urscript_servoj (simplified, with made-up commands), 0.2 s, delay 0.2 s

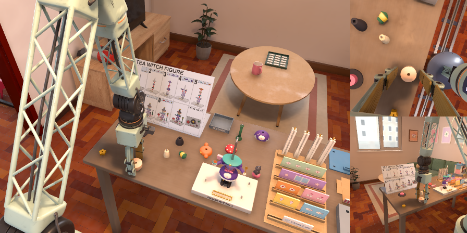R joints 0 28 141 0 10 82, 505 -4 38, 0 0 -100, -99 -14 0, 82. Torso joints 13. Camera -125 -415 956, 70 27 -66, 38 -92 3
servoj([0.0068, 0.4963, 2.4682, -0.0079, 0.1800, 1.4297])
rq_move(137)
set_torso([0.013])

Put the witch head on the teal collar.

rq_move(183)
